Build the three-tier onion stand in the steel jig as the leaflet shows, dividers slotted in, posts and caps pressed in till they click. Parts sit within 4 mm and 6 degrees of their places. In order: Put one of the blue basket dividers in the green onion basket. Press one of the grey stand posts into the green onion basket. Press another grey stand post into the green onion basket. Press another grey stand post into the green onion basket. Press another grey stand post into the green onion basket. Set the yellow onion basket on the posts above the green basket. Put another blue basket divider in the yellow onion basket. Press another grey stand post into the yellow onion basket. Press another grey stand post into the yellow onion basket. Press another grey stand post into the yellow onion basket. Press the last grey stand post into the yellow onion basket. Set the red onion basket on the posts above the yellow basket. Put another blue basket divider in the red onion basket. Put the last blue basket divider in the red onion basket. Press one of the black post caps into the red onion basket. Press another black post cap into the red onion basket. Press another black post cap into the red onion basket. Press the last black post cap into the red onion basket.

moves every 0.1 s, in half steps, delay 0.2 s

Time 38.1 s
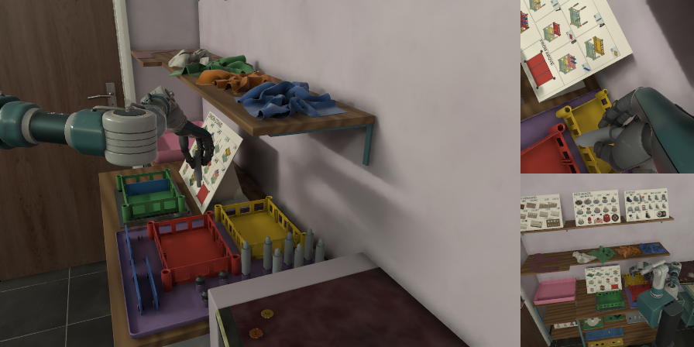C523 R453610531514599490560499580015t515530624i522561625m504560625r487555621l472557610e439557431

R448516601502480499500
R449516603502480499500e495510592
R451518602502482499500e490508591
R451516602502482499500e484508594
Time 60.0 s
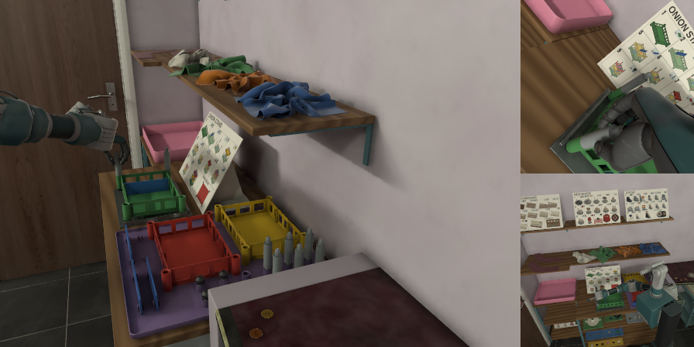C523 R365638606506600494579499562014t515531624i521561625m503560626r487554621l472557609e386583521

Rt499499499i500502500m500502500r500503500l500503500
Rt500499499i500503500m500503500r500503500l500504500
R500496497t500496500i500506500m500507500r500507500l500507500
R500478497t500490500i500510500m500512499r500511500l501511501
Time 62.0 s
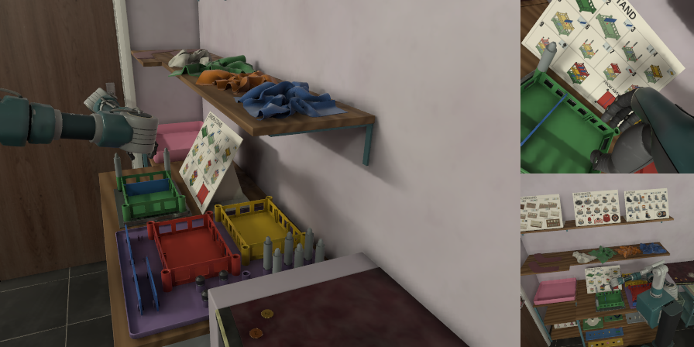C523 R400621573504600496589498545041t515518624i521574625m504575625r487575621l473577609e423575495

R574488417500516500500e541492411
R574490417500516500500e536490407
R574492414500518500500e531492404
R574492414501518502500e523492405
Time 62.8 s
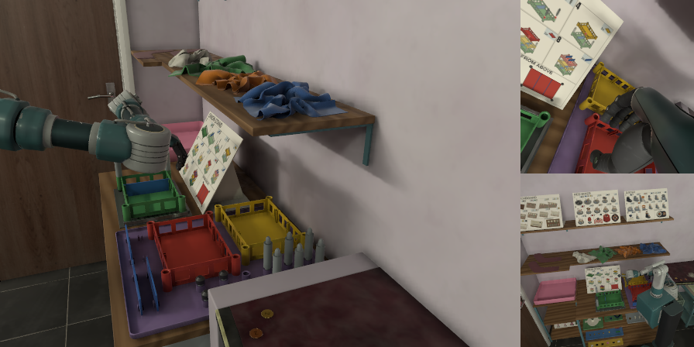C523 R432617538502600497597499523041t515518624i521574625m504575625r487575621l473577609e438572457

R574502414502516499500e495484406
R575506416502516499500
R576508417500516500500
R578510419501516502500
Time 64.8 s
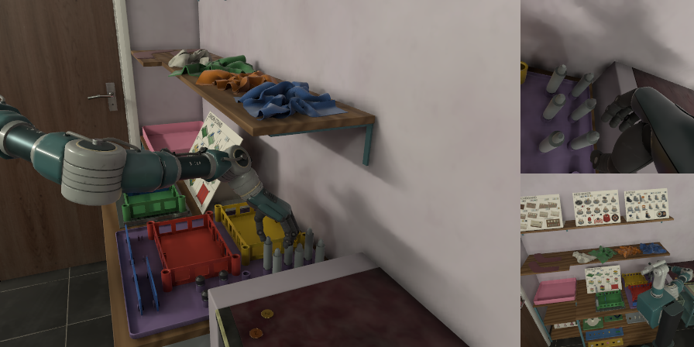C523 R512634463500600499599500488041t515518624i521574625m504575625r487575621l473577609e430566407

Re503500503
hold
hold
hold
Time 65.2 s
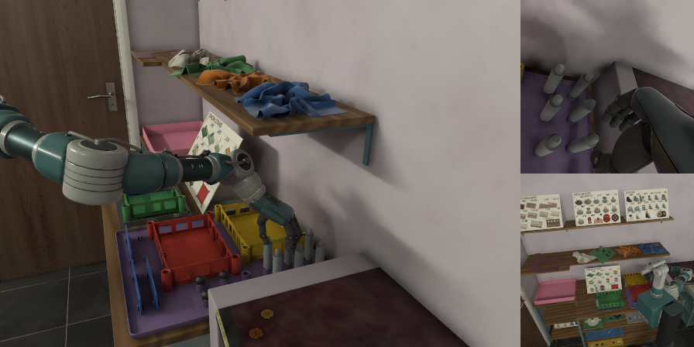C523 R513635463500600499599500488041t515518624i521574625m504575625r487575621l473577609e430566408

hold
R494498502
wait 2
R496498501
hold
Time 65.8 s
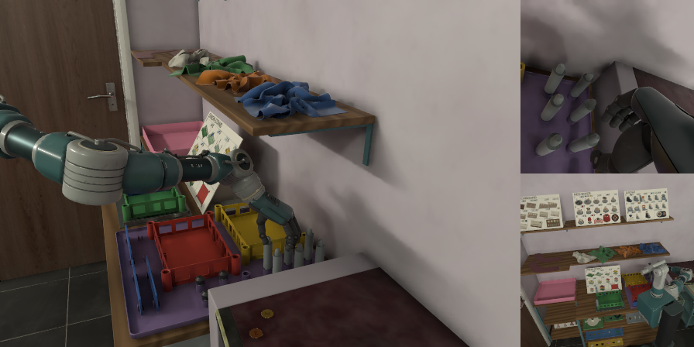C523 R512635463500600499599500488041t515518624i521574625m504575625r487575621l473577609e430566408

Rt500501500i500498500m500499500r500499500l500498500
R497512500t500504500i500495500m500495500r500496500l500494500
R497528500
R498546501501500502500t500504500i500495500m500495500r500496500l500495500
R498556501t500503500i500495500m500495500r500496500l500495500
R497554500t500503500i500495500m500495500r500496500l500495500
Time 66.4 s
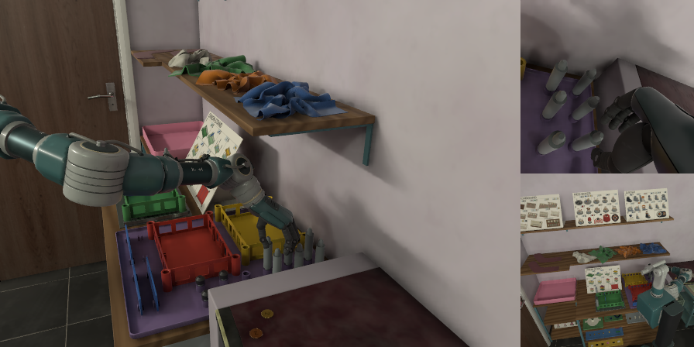C523 R512639463500600499599500488034t515521624i521570625m504570625r487572621l473572609e431567408

R497542500t499503500i500495500m500495500r500496500l500495500
R497522500502500499500t499503500i500495500m500495500r500496500l500495500
Rt500503500i500495500m500495500r500496500l500495500
Rt500504500i500495500m500495500r500496500l500495500
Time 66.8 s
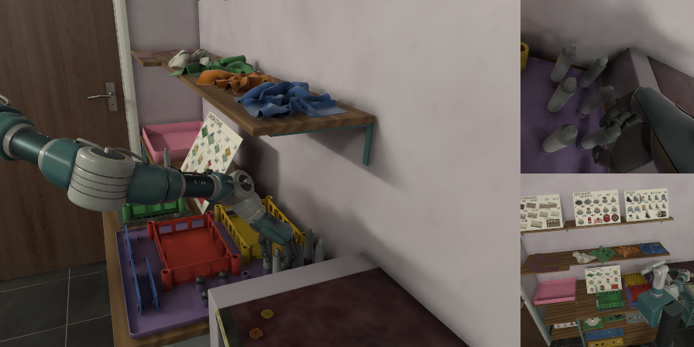C523 R513649463499600500599501488024t515525624i521564625m504564625r487567621l472566609e431570411

Rt500504500i500495500m500495500r500496500l500496500
Rt500499500i500499500m500495500r500496500l500495500
Rt501505499i499497499m500499499r500492500l500495500
Rt501513497i499494498m500499499
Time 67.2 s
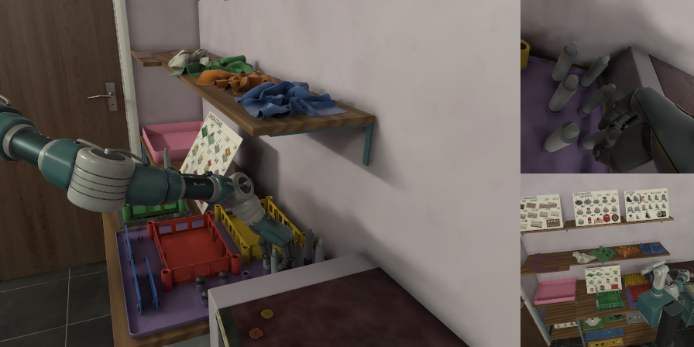C523 R512650463500600500599500488018t515526624i522560626m504559626r487562621l472560609e431571411

Rt502520495i499492497m500498498
R497480500t501516496r500498500
R497460500t501511497m500495498r500497500l500499500
R497444500i500490497m500494498
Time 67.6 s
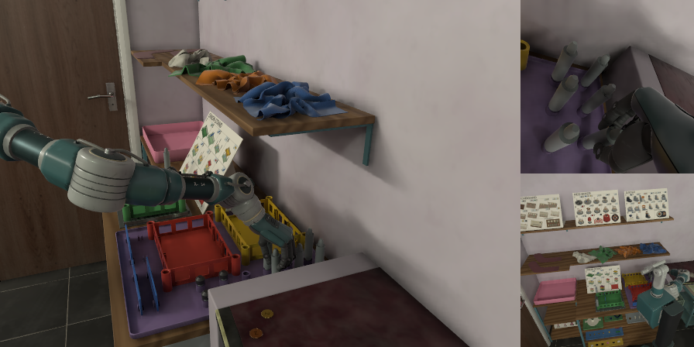C523 R512650463500600500599500488016t515529624i521560626m504560626r487555621l472556609e431571411

R497444500l500499500
R497460500t500511497i499491497
hold
R497496500
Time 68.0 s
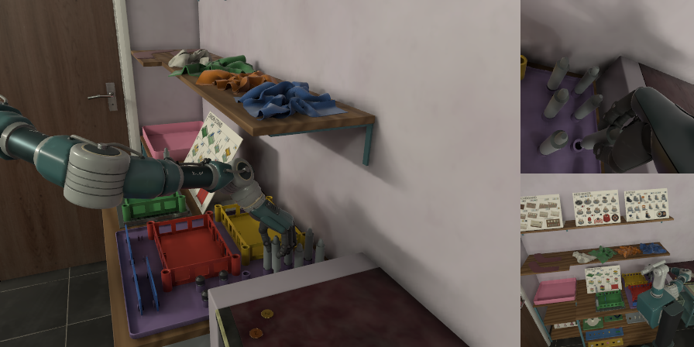C523 R513640463500600501599500488016t515528624i522559626m504559625r487552621l472555609e431568409

hold
hold
hold
R477488501
R456480504
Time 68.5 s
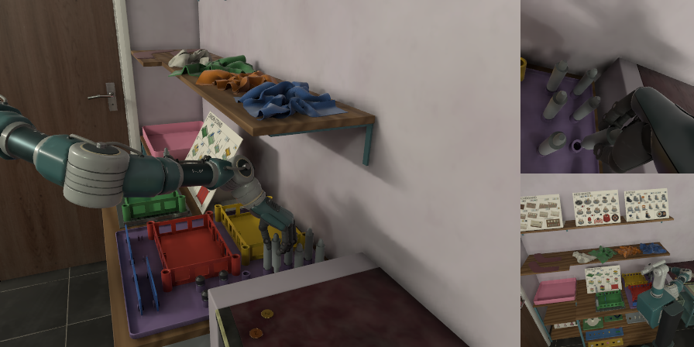C523 R513639463500600500599500488016t515528624i521559626m504559625r487552621l472555609e430567408

R431468512
R415464524
R408464541t501514496
R410468555t501516496i500491497m501495498
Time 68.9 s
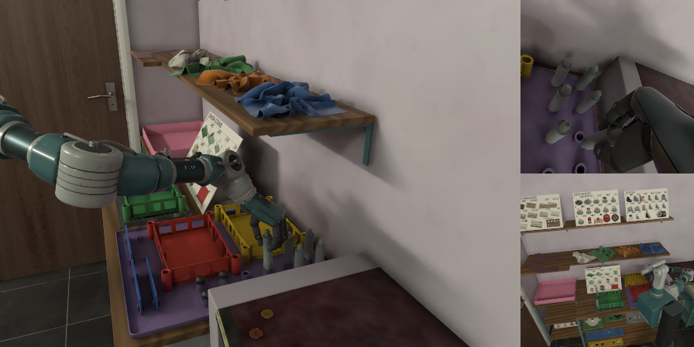C523 R505635464500600501599500488016t515528624i521559626m504559625r487552621l472555609e428565404

R415472569t501518495i500490497m501494498
R421476580500498503500t501517495
R428480587e524514546
R434484592498500504500e530516562
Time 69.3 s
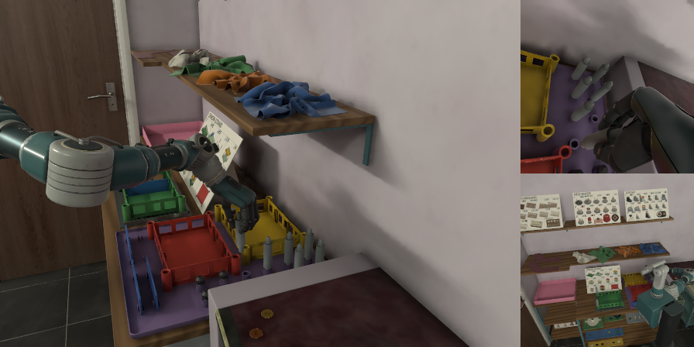C523 R487629474500600501599500488015t515529624i521559626m504559626r487552621l472555609e428564402

R440488595t501513497i499491497e532516573
R442490598t501511497m500494497e529524578
R445492598e525526587
R447496600i499492497e522524592
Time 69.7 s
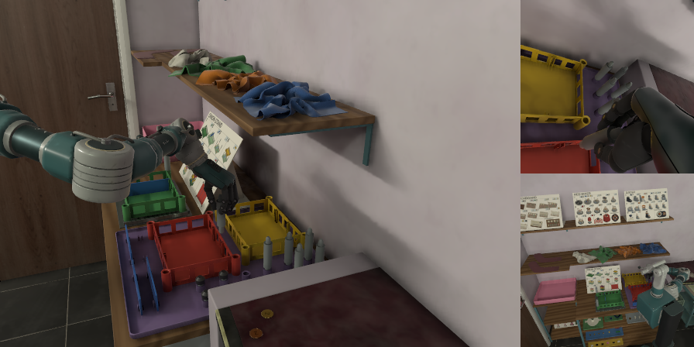C523 R474626493498600500599502488015t514529624i522559626m504560626r487552621l472555609e433567414

R449500600
R449500600
R449502600500500503500
R448504601
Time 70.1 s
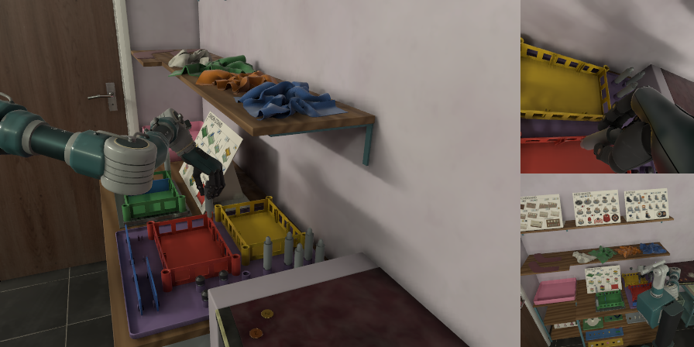C523 R464625513498600500599502488016t514528624i521559626m504559626r487552621l472555609e438572433

R447506600e493516604
R445506598e488512601
R444506597e482510601
R443510595e475512599
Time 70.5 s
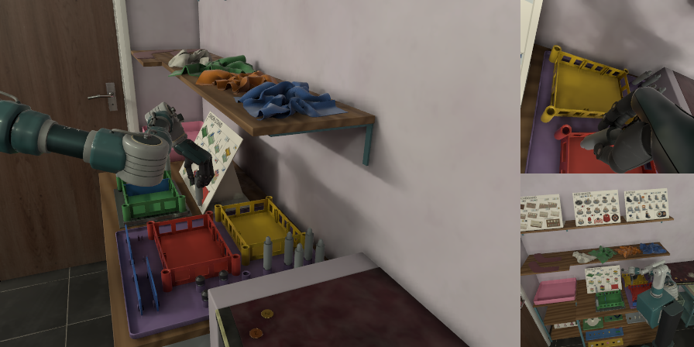C523 R453626534497600499599503488016t514528624i521559626m504559626r487552621l472555609e438576454

R441510591e469510596
R441510584
R449508566
R462508544
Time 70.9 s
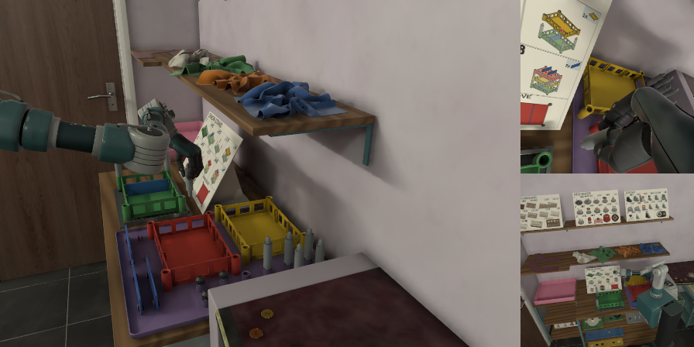C523 R442628553497600499599503488016t514528624i521559626m504559626r487552621l472555609e433579474

R479504521t501513497
R488500508t501512497i499493498
hold
hold
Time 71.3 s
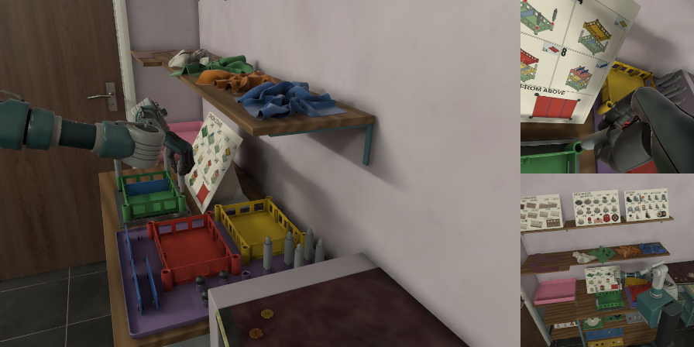C523 R435629564497600499599503488016t514528624i521559626m504559626r487552621l472555609e428580485

hold
R496508498
R493518498
R495524497
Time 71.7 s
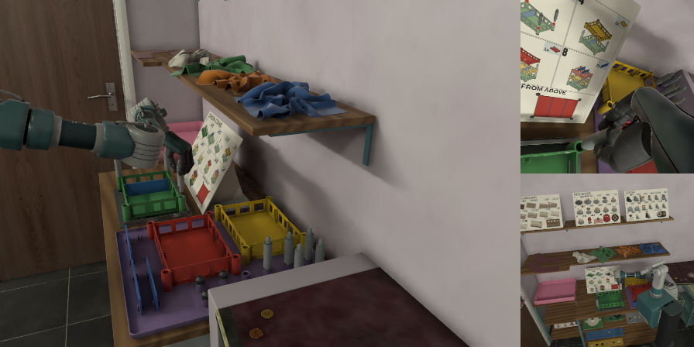C523 R434629564497600500599503488016t514528624i521559626m504559626r487552621l472555609e428580485

R496524498
R497526500
R497528500
R497528500
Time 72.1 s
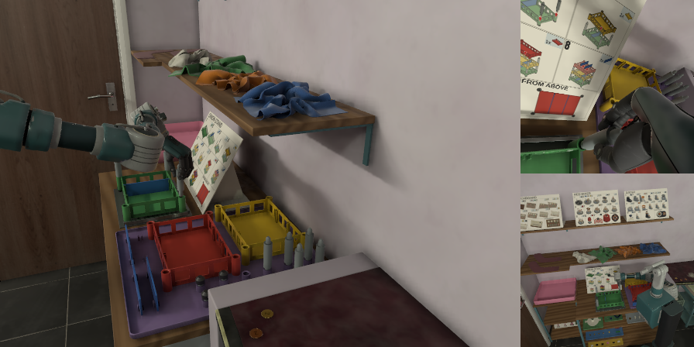C523 R434634563497600500599503488016t514528624i521559626m504559626r487552621l472555609e427582485

R497524500
R497514500
hold
Rt502514497i500491497
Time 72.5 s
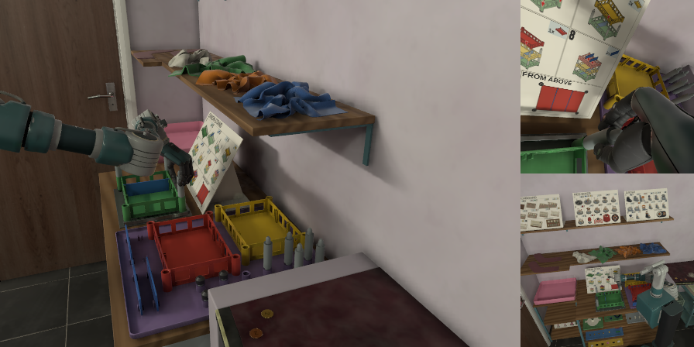C523 R434639563497600500599503488016t514528624i521559626m504559626r487552621l472555609e426585484

R497504500t502516496
R497506500t502520494i499488496m501493497
R497516500t503530489i499483493m501490496e498500504
R497526500t504531487i499482492m501490495
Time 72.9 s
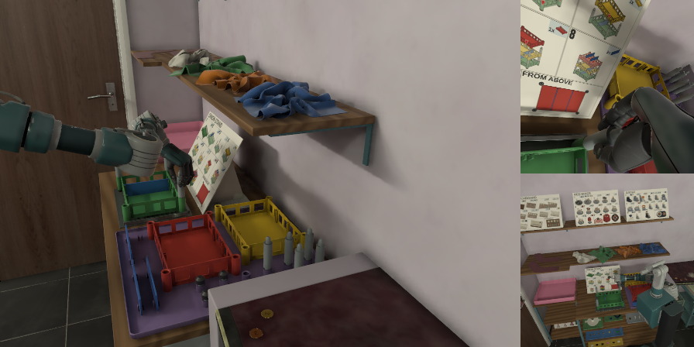C523 R434640563497600500599503488015t515529624i521559626m504559625r487552621l472555609e426585484

R496532498t504532487i499481492m501488495r500499500l500498500
R496534498m500489496
R497534500
hold
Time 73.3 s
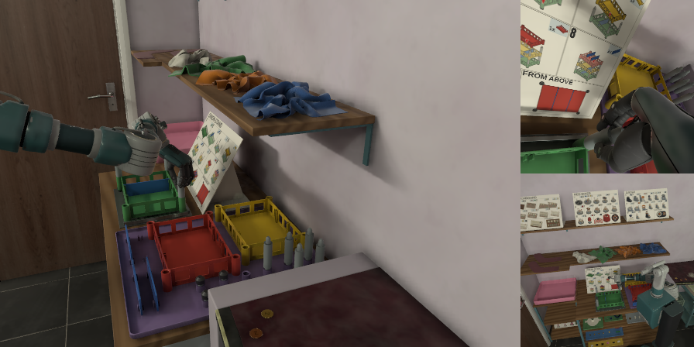C523 R434640563498600501599502488013t515530624i524557625m504559625r487552621l472554609e426585485

R499522498
R497510497
R497510497
R499510498
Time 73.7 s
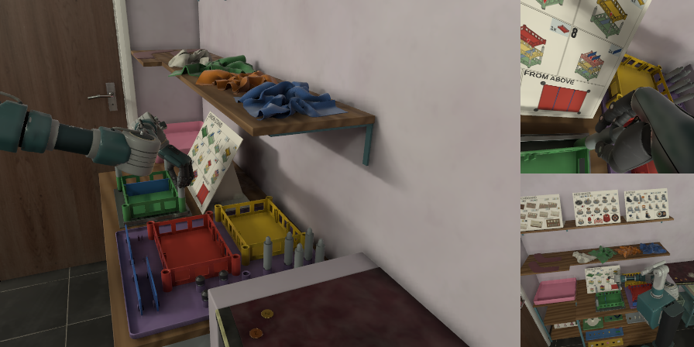C523 R434641564498600501599502488011t514531623i525554625m503560625r487551621l472553609e425585485

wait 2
R499506498
R499500498
R499492498
R499488498
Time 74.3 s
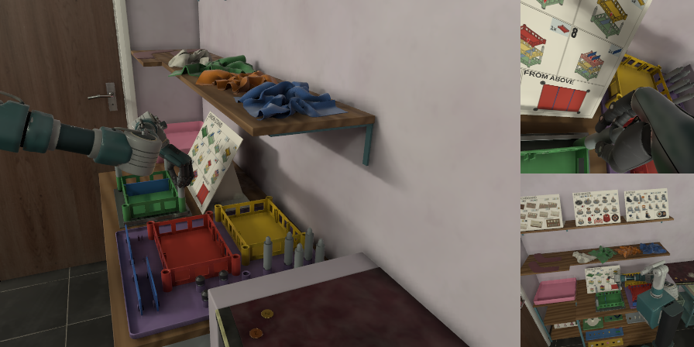C523 R434640563497600500599503488011t514531623i525554625m503560626r487551621l472553609e426585485

R499486498
hold
R496494498
hold
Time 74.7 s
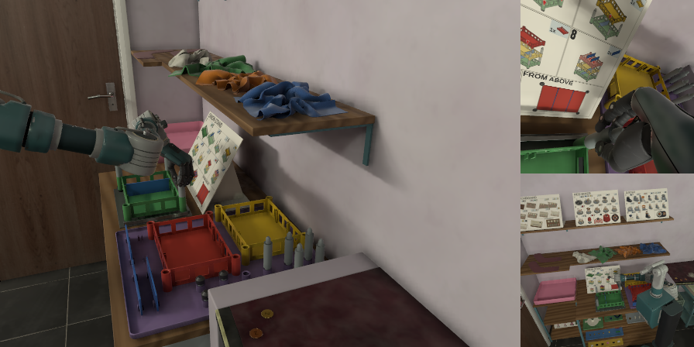C523 R434639563497600499599503488011t514531623i525555625m503561626r487551621l472553609e426585485

hold
R499506498t503522493i496488495m502490496
R499512498t501508498i498496499m501496499
R497510500t500499500i500501500m500501500r500501500l500501500
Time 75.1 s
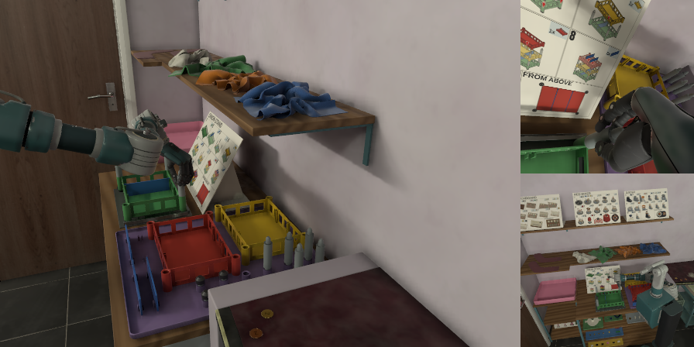C523 R434639563498600500599502488011t514531623i525555625m503561626r487551621l472553609e426585485

R496502501500500500500t500499500r500502500l500502500
Rt500499500i501501500m499502500r500503500l500503500
R496498501t500498500i501502500m500502500r500503500l500503500
R497478500t501495500i500507500m500505500r500507500l500506500
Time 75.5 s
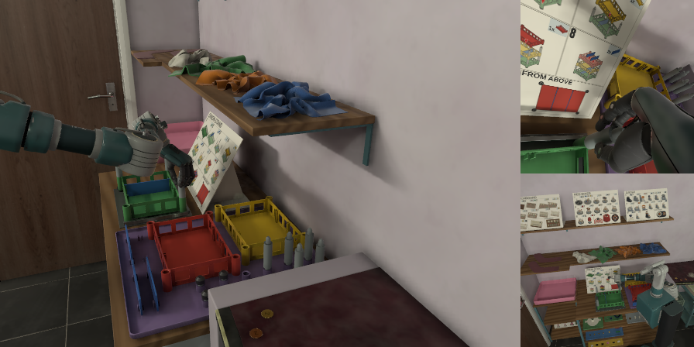C523 R434640563498600500599502488015t514529624i525557625m503563626r487553621l472554609e426585484

R497456500t501490500i500515500m501510499r500517500l500516500
R497444500t501490500i498516500m501512499r500515500l499516501e511470501
R500448497t500494500i498511500m501508499l500511501
R512462484i497505500m501503500r500508500l501509500
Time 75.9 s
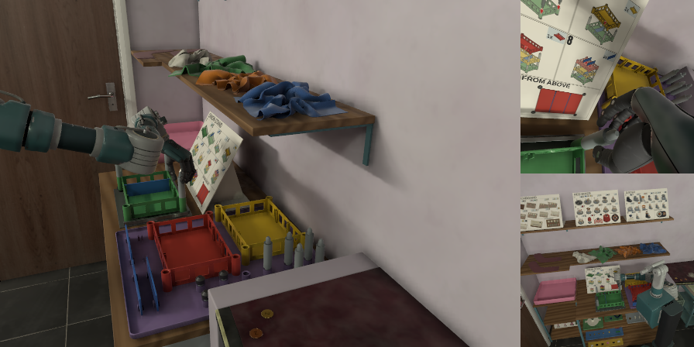C523 R434636563498600499599502488026t514525624i526564625m503568626r487561621l472561609e426584484

R529476467500502500500i497501500
R549480444500504500500
R562476428499506498500
R565474416499508498500e532480421
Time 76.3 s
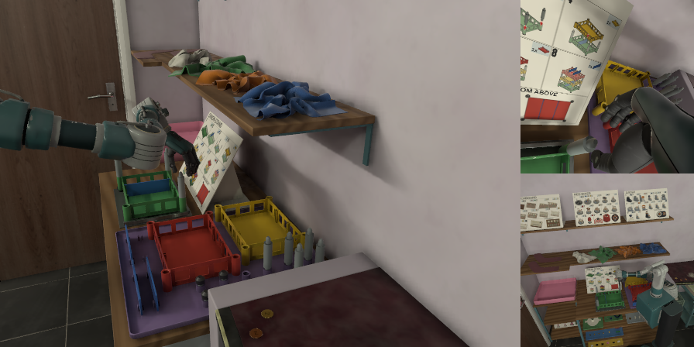C523 R438628559498600500599502487042t515518624i522575626m504575625r487575621l473577609e429579481

R564474412499508498500e530478416
R561476409500508500500e524480410
R557480405500508500500e518486408
R555488402502508499500e512486404
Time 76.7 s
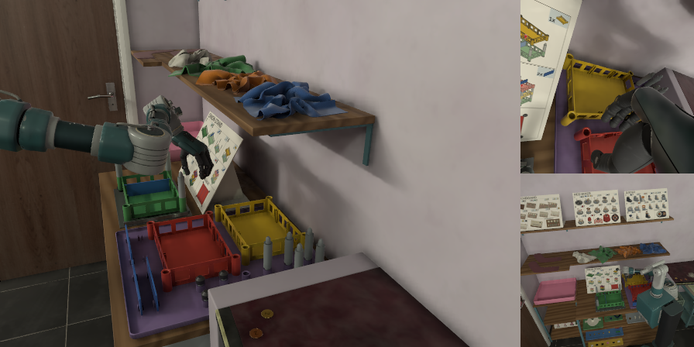C523 R452623542498600499598502482041t515518624i521575626m504575625r487576621l473577609e436576466

R555496402500508497500
R558502402499508498500
R560508405499508498500
R566516408500508500500
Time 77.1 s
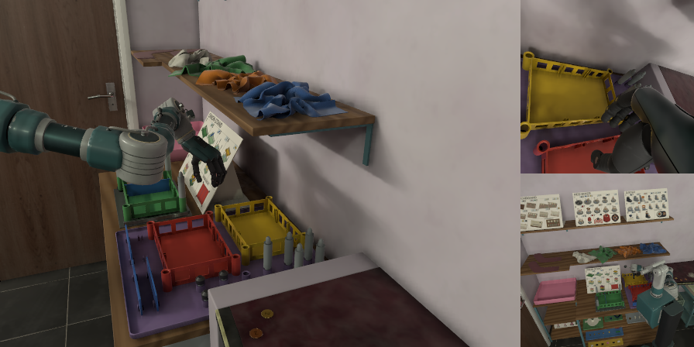C523 R464621522499600500597501477041t515518624i521575626m504575625r487576621l473577609e439573446

R568520411500508500500e490488431
R572524416499510498500e490486440
R573524420500508497500
R576526423500508497500
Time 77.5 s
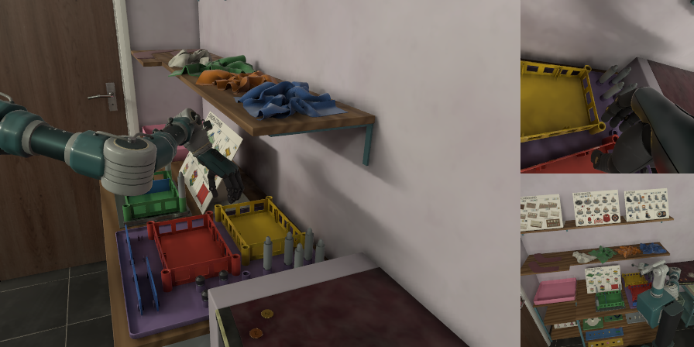C523 R478625503498600500596502471041t514518624i521575626m504575625r487576621l473577609e437572430

R579526423499508498500
R577528427499508498500
R574528433502506499500
R557526447502504499500
